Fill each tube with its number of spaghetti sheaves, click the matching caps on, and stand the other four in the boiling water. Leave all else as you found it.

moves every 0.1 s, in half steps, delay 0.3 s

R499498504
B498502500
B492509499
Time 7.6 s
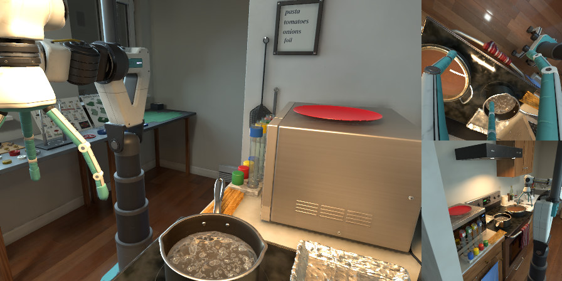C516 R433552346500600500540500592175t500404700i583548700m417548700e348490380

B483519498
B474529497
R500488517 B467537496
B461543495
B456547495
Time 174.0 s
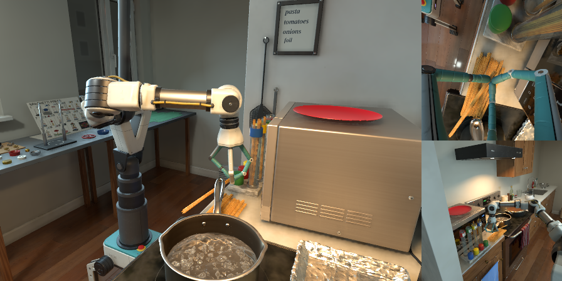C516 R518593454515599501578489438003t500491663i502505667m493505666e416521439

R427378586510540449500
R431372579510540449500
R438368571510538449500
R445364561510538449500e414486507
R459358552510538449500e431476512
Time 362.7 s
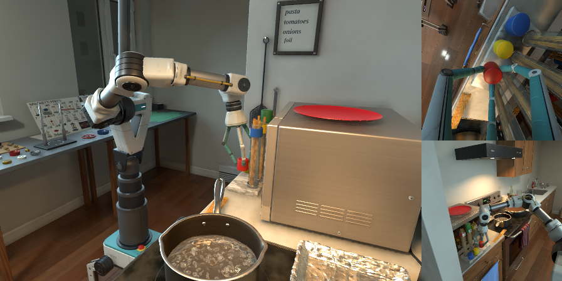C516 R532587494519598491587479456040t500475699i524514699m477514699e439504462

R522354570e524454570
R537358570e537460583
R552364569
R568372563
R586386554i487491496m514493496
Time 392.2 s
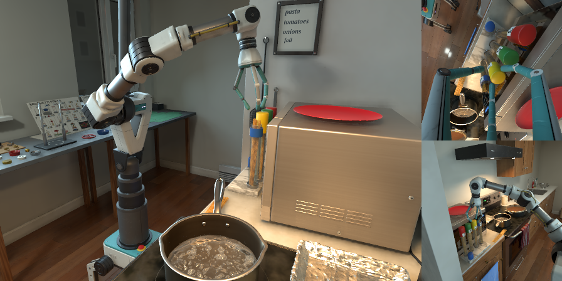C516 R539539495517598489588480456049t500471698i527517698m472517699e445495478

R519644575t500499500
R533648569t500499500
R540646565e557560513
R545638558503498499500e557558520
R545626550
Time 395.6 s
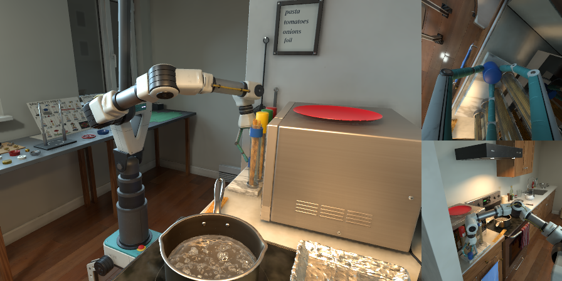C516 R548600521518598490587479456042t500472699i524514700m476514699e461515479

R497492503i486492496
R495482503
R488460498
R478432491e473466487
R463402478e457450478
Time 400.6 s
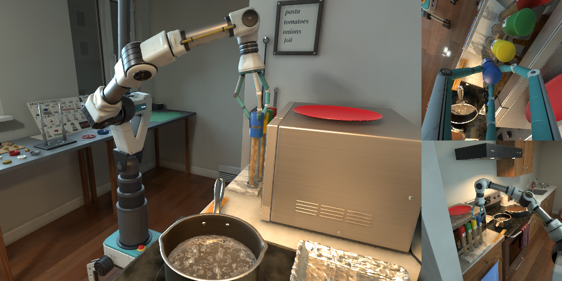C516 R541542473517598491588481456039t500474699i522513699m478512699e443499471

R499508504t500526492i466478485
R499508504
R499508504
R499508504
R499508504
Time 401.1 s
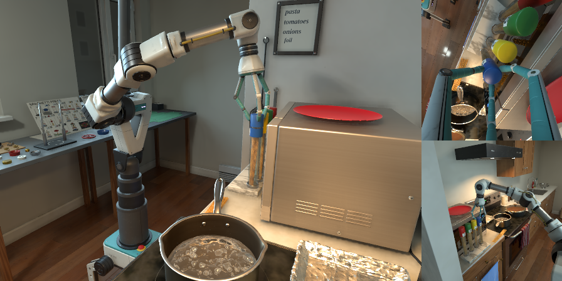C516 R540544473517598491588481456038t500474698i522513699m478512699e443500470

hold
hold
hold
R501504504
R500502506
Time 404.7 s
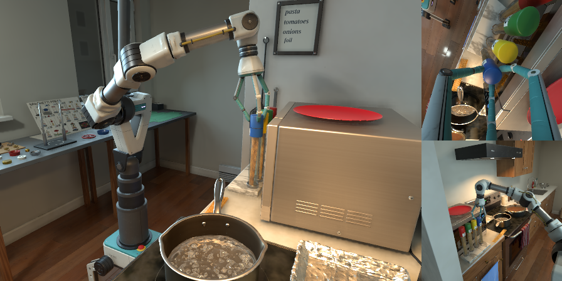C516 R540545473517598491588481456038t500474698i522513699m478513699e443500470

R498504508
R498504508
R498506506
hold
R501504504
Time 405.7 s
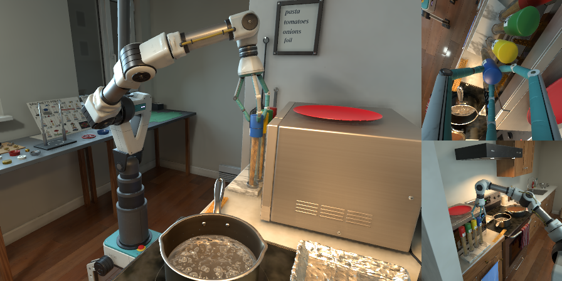C516 R540545473517598491588481456038t500474698i522513699m478512699e443500470

R501506504
R502504501
hold
R503502499
R498500499
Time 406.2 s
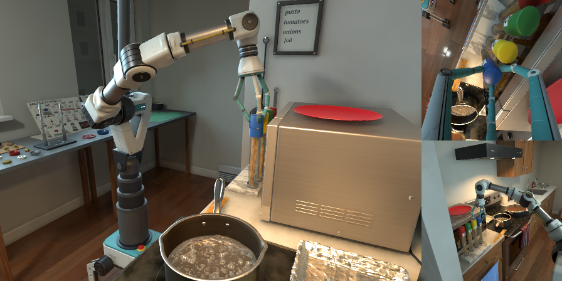C516 R540545473517598491588481456038t500474698i522513699m478513699e443501470

hold
hold
R496498501
R494500500
R494502498
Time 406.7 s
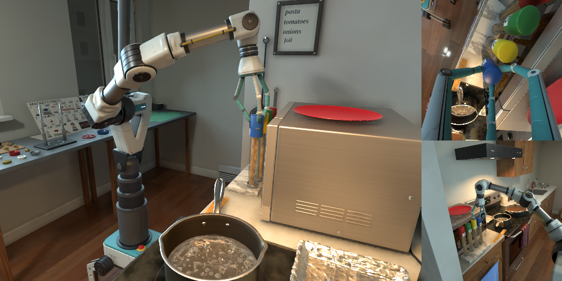C516 R540545472517598491588481456038t500474699i523513699m479513699e443501469

R496504501
hold
R496504501m532480486
hold
hold
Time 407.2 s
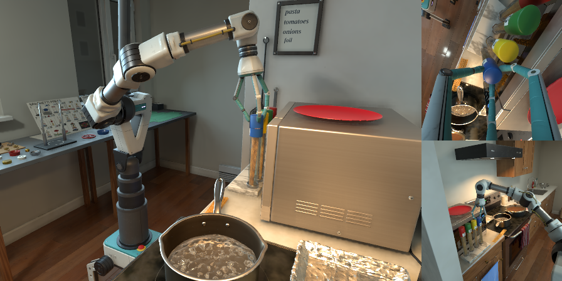C516 R540545472517598491588481456038t500475698i523513699m479513699e442501469

R495502503
R497502503
hold
R499504504
R499506504
hold
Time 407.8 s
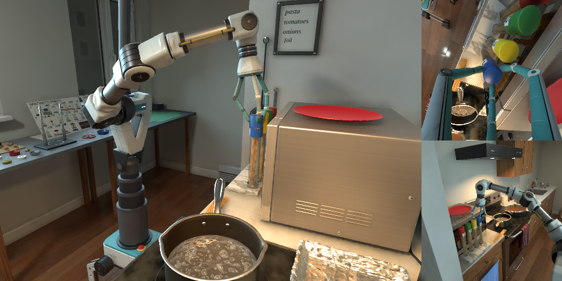C516 R540545472518598491588480456038t500475698i523513699m479513699e442500468

R494504505
R496502507t501524493i465478485m531479486
R496502507
R498500508
hold
R498502506
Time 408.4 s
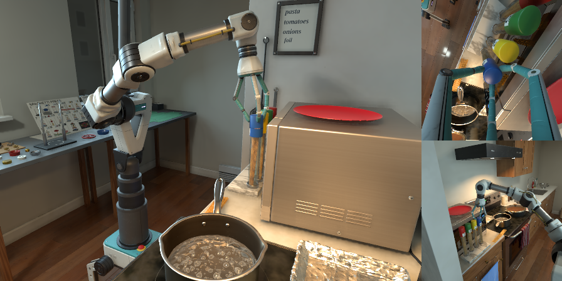C516 R540545473518598491588480456038t500475698i523513699m479513699e442500468

hold
R499504504
R499506504
R498506506
R499502510
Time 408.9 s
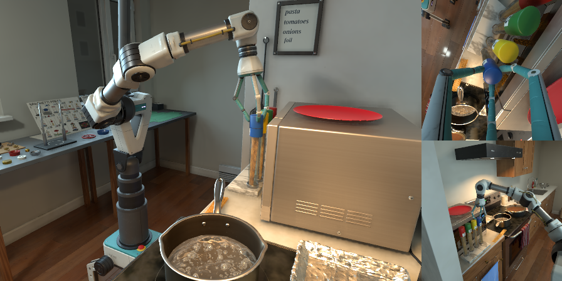C516 R540545473518598491588480456038t500475698i523513699m479513699e442500469

hold
R501500511
R501500511t501524493i465477484
R501500509
R500502506
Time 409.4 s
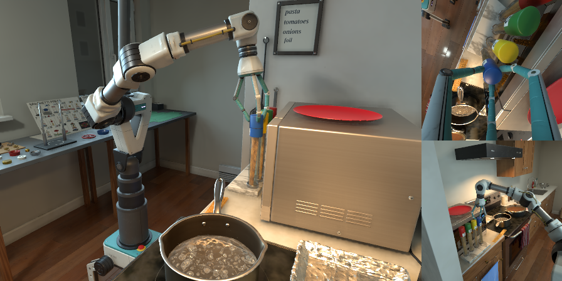C516 R540545473517598491587480456038t500475698i522514699m478513699e443500469

R500504506
hold
R500506506
R502504507
R504502508t501525493m533481486
R505502510
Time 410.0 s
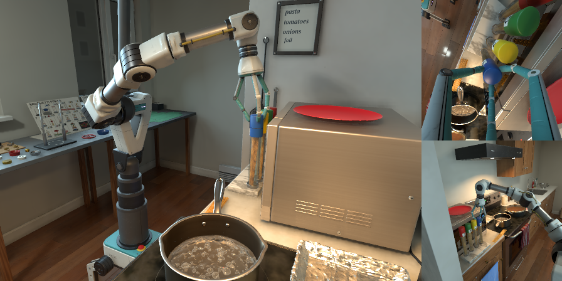C516 R540545473517598491588480456038t500475698i522514699m478512699e443500469

R505500510
R503498505
R501502504
hold
R499504504
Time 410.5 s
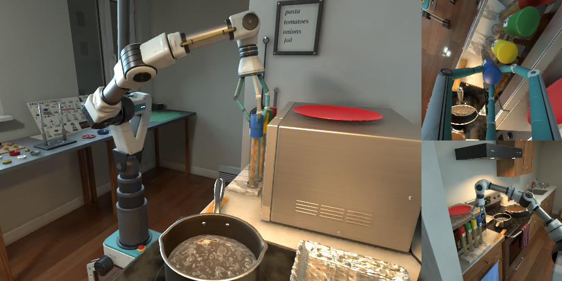C516 R541545473517598491588481456038t500474699i521513699m477512699e444501470

R501506504t501525492i466476484m534483486
hold
R505502504
Rt501525492i467476484
hold
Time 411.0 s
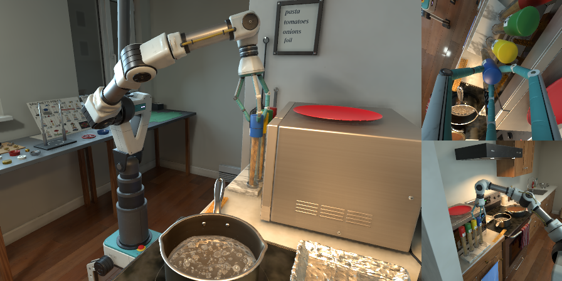C516 R541545473517598491588481456038t500474699i522513699m478512699e444501470

R503498503
R501500503
R501502503
R501504504
R501506504
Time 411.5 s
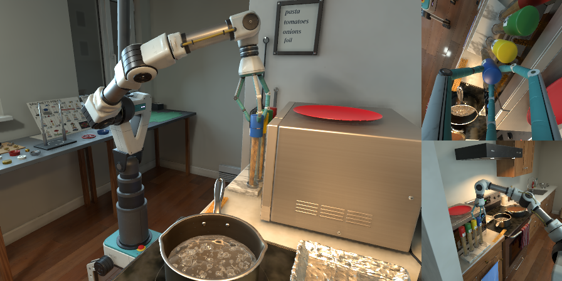C516 R541545473517598491588481456038t500474699i522512699m478512699e444501470

hold
R502504501
R503502499
hold
R502500501
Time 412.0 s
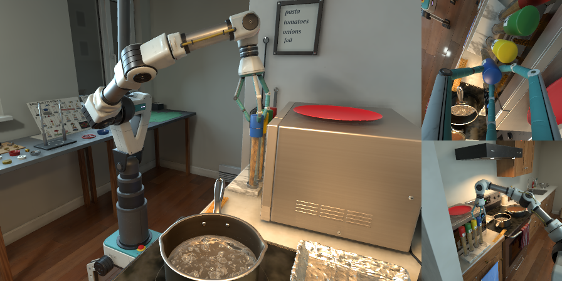C516 R541545473517598491588481456038t500474698i522512699m478512698e444501470

R500500500
R499500497
R499498497
R496498499
R496500499t501526493i466479485m531482487
R496502499
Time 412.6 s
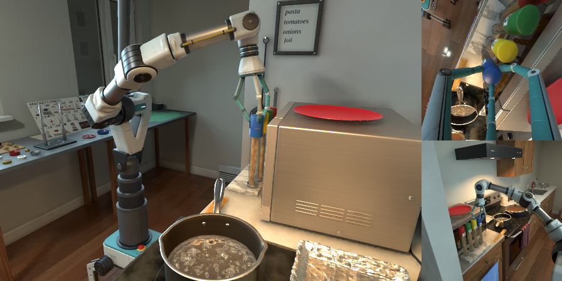C516 R541545472517598492588481456038t500473698i523512699m479512698e444501469

R496504499
hold
R497506497
R497504497
R494502498
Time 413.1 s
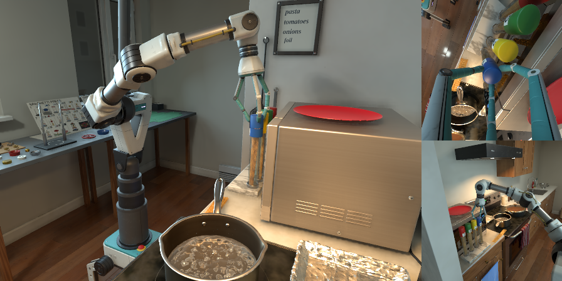C516 R540545472517598492588481456038t500474699i523512699m479512699e443501469

R496500501
R498502499
R500504500
R500506500
hold
R498508499
R496504501
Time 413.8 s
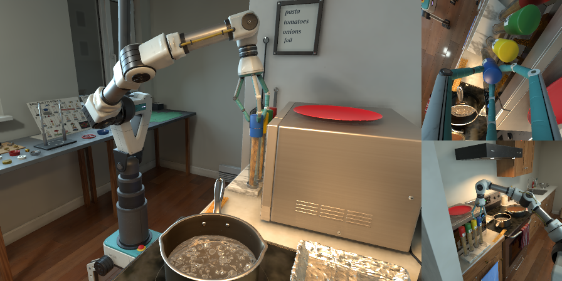C516 R540545472517598492588481456038t500474699i523512699m479513699e443501468

hold
R497504501t501525493i465479485m530480487
R499504502t501525493
Rt501525493
R499506502t501525493
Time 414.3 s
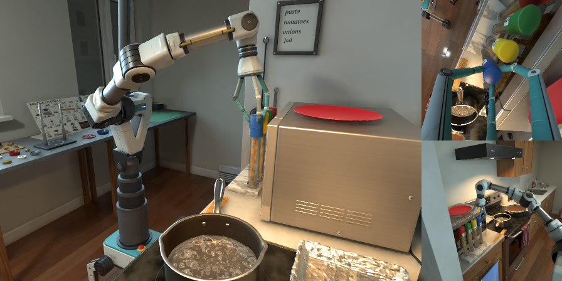C516 R540545472518598492588481456038t500474698i523513699m479513699e442501468

R497506501t501525493
R494502505t501525493
R497502503t501525493
R499504502t501525493
Rt501525493m531481487
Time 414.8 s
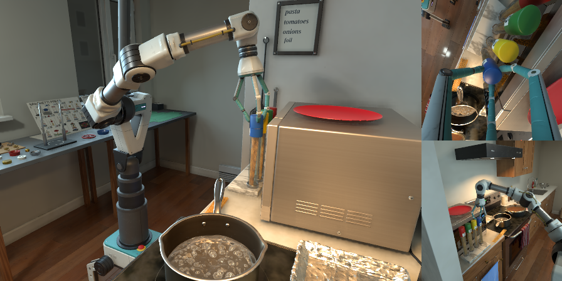C516 R540545472518598492588481456038t500474698i523513699m478512699e443501468

R499506502t501525493
Rt501525493
R499506504t501525493
R498504506t501525493i466478485
Rt501525493
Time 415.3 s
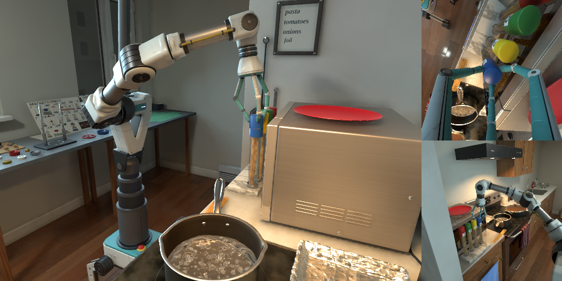C516 R540545472518598492588481456038t500474699i522513699m478512699e443501468

R499504504t501525493
Rt501525492
Rt501525492m530482487
Rt501525492
R498504506t501525493i466477485
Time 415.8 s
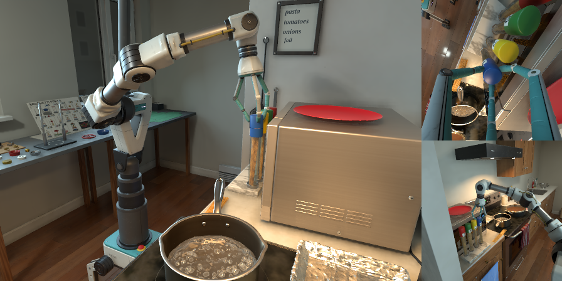C516 R540545472518598491588480456038t500475698i522513699m478512699e443501468

R498502508t501524493
R497502510t501524493
R499500510
R501498511
R501500511
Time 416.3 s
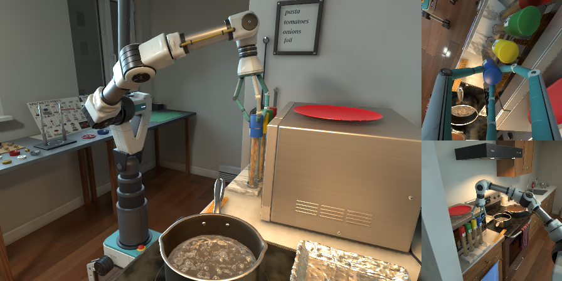C516 R540545473518598491588480456038t500475698i522514699m478513699e443501469

R501498511t501524493i465476484m531482487
R500498508
R500500506
R499502504
R499504504
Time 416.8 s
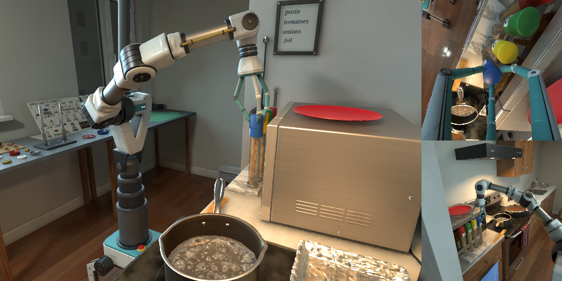C516 R540545473517598491588481456038t500475698i521514699m477513699e443501469

R499506504
R500506506
hold
R501502509
R505500506
R505502506
Rt501524493i465477483m532480487
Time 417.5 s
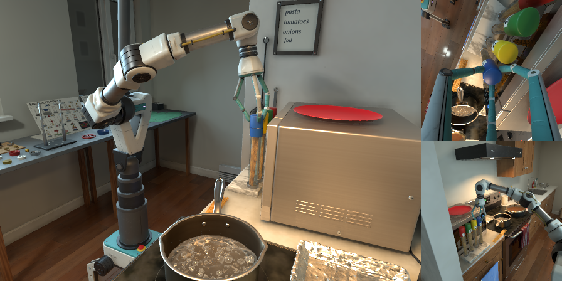C516 R540545473517598491588480456038t500475698i521513699m477514699e443501469

hold
hold
R503506505t501524493i467478484
R501512504
R501516504
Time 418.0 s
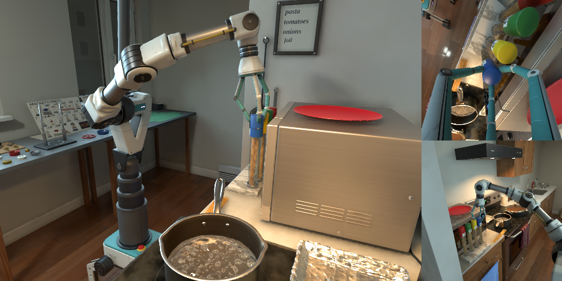C516 R541545473517598491588481456038t500474698i521513698m477513699e444501470

R503520505
R503520505t501524493i468478486m534482486
R503522505
R503524505t500526491i468480486m535480486
hold
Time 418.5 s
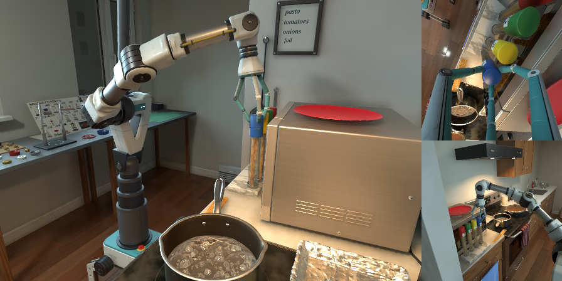C516 R541545473518598491588480456038t500475698i520513698m476513699e444501469

hold
R505524506
hold
hold
hold
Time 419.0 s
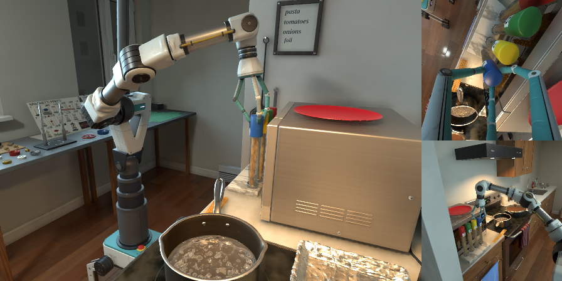C516 R540546473518598491587480456038t500477697i520516698m476515699e444502469

R505508504t500512497i484488495m519489495
R505514504t500499500i500500501m500500501
R507510504i501500500m499500500
R505502504t500499500i501501500m499501500
R501476504t500499500i502501500m500501500
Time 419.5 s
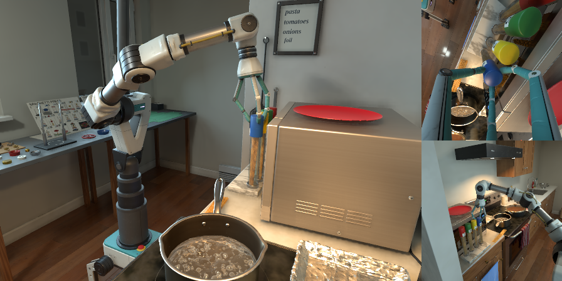C516 R540546473518598491588480456040t500476697i520516698m475515699e444502469

R497460503i503502500m499501500
R489450503t500500499m498501500
R479446502
R458452501m500500499
R441462501t500498502i503500501m500499500
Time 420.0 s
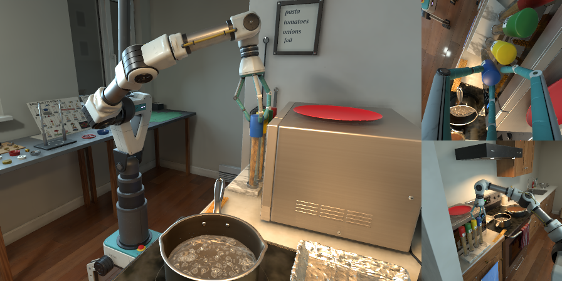C516 R541543473517598491588481456047t500473697i523518698m472517699e444501470

R437474499t500496502i504499501
R444482499t500495502i504499501m499500501
R462490501i503499500
Rt500498501
hold
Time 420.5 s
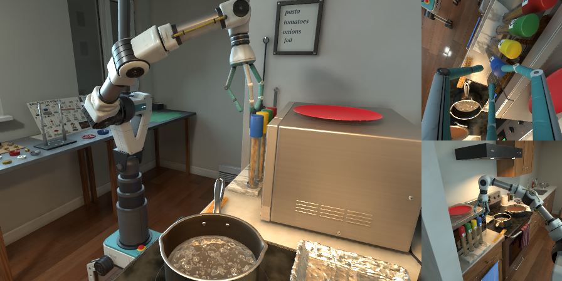C516 R531535473518598491588480456052t500469698i527517699m471517699e436497466

hold
hold
Rt500496501i503502501m497501501
Rt500481504i516509504m484509503
Rt500462504i535520504m465520503
Rt500450499i544525499m456526499
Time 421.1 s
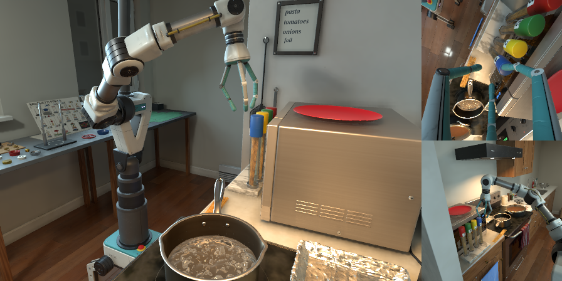C516 R529535472517598491588481456056t500465700i530517699m470517700e434496465

Rt500460496i535520496m465520496
hold
hold
hold
hold
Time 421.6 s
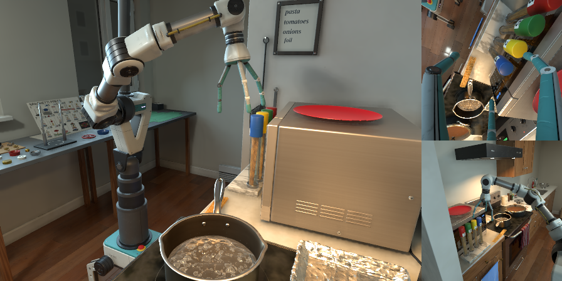C516 R529535472517598491588481456175t500404700i582547700m418547700e434496465

R490502505t500506500i496498500m505498500
R479508506t500511500i491495500m510495500
R469518507501500503500t500511500i491494500m510494500
R462526509501498504500t500511499i491495499m509494499
R462534509500498506500t500511500i491495500m509494500
R462542507500498506500t500511500i491495500m510494500e475510473
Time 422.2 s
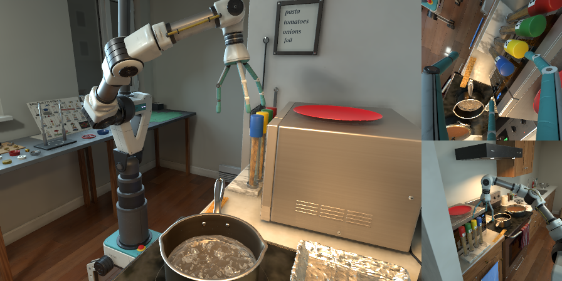C516 R527536473517598491588481456161t500413700i575544700m425543700e432497463

R465548506500498506500t500512500i490494500m511494500
R470552503502498507500t500511500i491494500m510494500
R475556499501498509500t500511500i490494500m510494500
R480558496501498509500t500512500i490494500m511494500
R486560491500498508500t500511500i490495500m510494500
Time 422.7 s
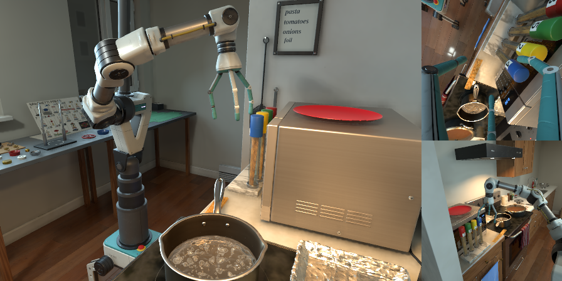C516 R519544474514599491589484457123t500432700i560535700m442533699e427499457

R488560490500498506500t500512500i490494500m511494500
R491560489500498506500t500511500i490494500m504498500
R494562486500498506500t500505500i496498500m504498500
R495560484500498508500t500503500i496498500m504498500
R495560482500498508500t500506499i492496499m509495499
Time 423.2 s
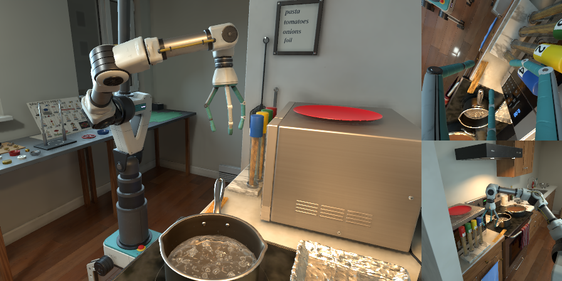C516 R516557472508599492590489458085t500452700i544525700m458524700e426504453

R495558482501496509500t500501500i498499500m501499500e506528487
R496558480m499501500e504522489
R496556480500498506500i502501500e504524489
R496554480500498506500
R498550480500498506500
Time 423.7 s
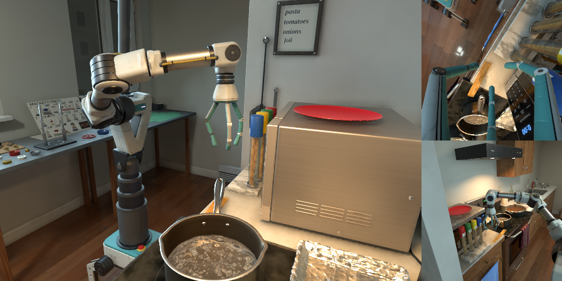C516 R515569468503600493591494460071t500458699i536521699m464521699e427509450

R498550480500498506500
R498550480500498506500
R498548480500498506500
R498548480500498506500
R496548480
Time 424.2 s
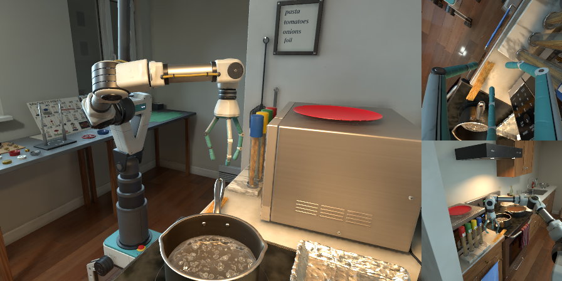C516 R514581463498600493592499461074t500457700i537522699m463522699e428514448

R496550480500498506500
R495550482
R497550482500498506500
R497548484e506520495
R495544488499498504500
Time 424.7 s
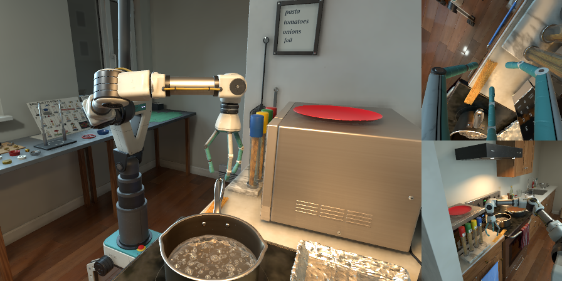C516 R513591458494600493593503462074t500457700i537522699m463522699e430520447

R496538492
R497530497
R499522497
R498514499
hold
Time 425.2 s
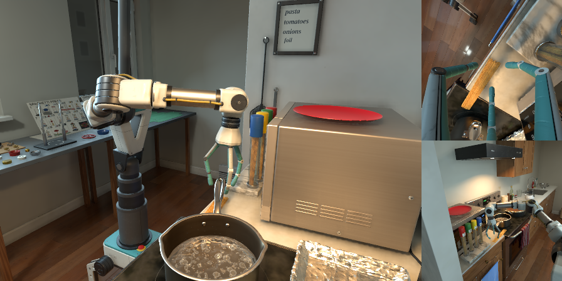C516 R513601455491599493593506464074t500457700i537522699m463522699e431523446

hold
hold
hold
R496500507500514500500
R492502512500526500500
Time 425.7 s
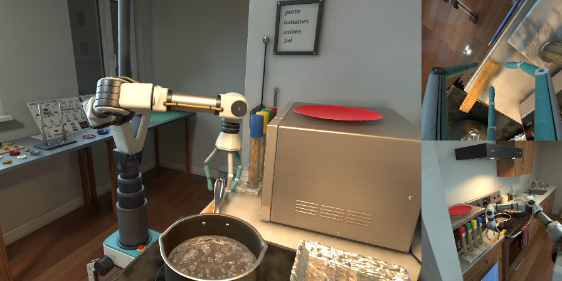C516 R512604454491599493593505464074t500457700i537522699m463522699e431524446

R488504517500536500500
R488504517500540500500
R488504517500542500500
R489504515500542500500
R488506517500542500500
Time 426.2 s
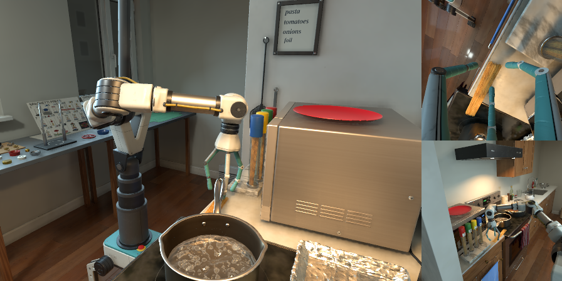C516 R511605456490599495586506449074t500457700i537522699m463522699e430524445

R488506517500540500500
R488506517500540500500
R488506517500540500500e497502497
R488506517500540500500e496496499
R488506517500538500500e494496498
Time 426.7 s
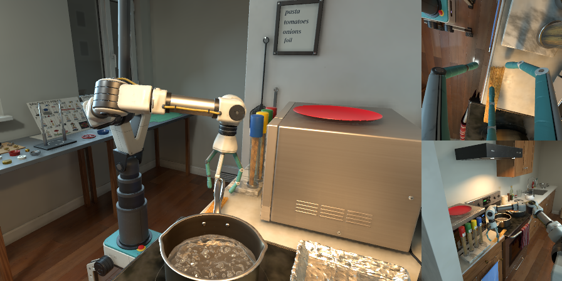C516 R509606459489599498567506426074t500457700i537522699m463522699e429525445

R491510514500528500500e497504497
R496514507
R496510499
R494506492
R494500486
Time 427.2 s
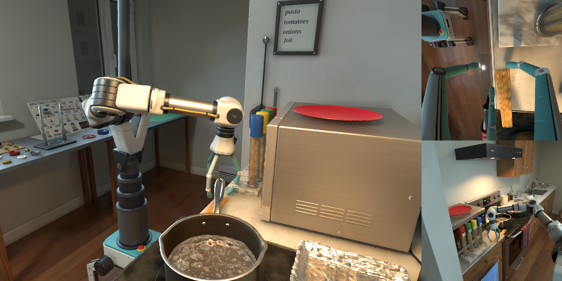C516 R507608462489599500548506413074t500457700i537522699m463522699e428524444

R495498482
R501498477
R505498476
R509498478
R511496478
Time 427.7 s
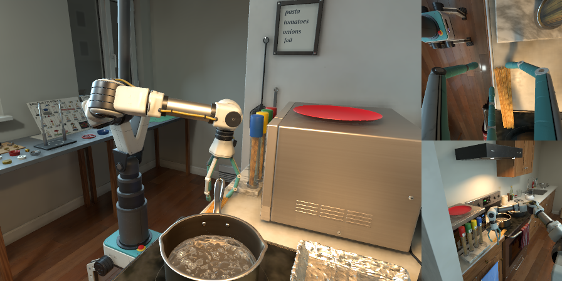C516 R506609459489599501548506412074t500457700i537522699m463522699e427525443

R510496480
R510494482
R507492492
R504488501
R500482508
